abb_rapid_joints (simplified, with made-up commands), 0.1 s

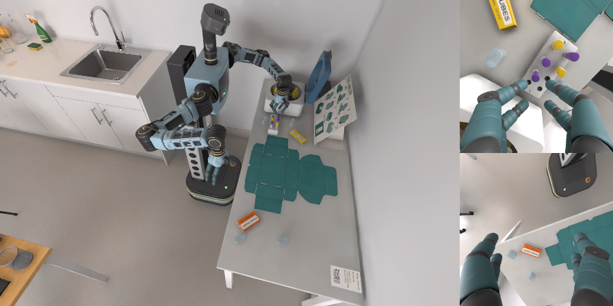R joints 99 128 -81 133 -83 106 115, 218 -472 271, 0 0 -100, 34 94 0, 112, tips 19 -66 131, 19 66 131, -19 66 131, -19 -66 131. L joints 56 46 -67 112 -112 96 -87, 425 166 119, 0 0 -100, -83 -55 0, 25, tips 19 21 131, 19 -21 131, -19 -20 131, -19 21 131. Torso joints 716. Base. Camera 403 -987 1094, -16 59 -79, 97 25 -1
T_ROB_R: MoveAbsJ [99.2,128.4,-80.7,132.9,-82.9,105.8,115.1], v10, fine, tool0;
T_ROB_R: g_MoveTo 111.7;
T_ROB_R: Set_thumb [18.6,-65.9,131.1];
T_ROB_R: Set_index [18.6,65.7,131.2];
T_ROB_R: Set_middle [-18.6,65.7,131.2];
T_ROB_R: Set_ring [-18.6,-65.8,131.2];
T_ROB_L: MoveAbsJ [55.9,45.9,-66.5,112.1,-112.4,96.5,-86.5], v10, fine, tool0;
T_ROB_L: g_MoveTo 25.4;
T_ROB_L: Set_thumb [18.6,21.1,131.0];
T_ROB_L: Set_index [18.6,-20.5,130.9];
T_ROB_L: Set_middle [-18.6,-20.1,130.8];
T_ROB_L: Set_ring [-18.6,20.7,130.5];
Set_torso [716.2];
Set_base [0.0,0.0,0.0];

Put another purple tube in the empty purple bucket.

T_ROB_R: Set_thumb [18.6,-65.8,131.2];
T_ROB_R: Set_ring [-18.6,-65.7,131.2];
T_ROB_L: MoveAbsJ [55.1,46.0,-67.1,111.3,-113.3,95.3,-87.1], v40, fine, tool0;
T_ROB_L: g_MoveTo 25.5;
T_ROB_L: Set_thumb [18.6,21.8,131.0];
T_ROB_L: Set_index [18.6,-20.9,130.9];
T_ROB_L: Set_middle [-18.6,-20.2,130.8];
T_ROB_L: Set_ring [-18.6,20.8,130.4];
Set_base [0.0,-0.1,0.0];
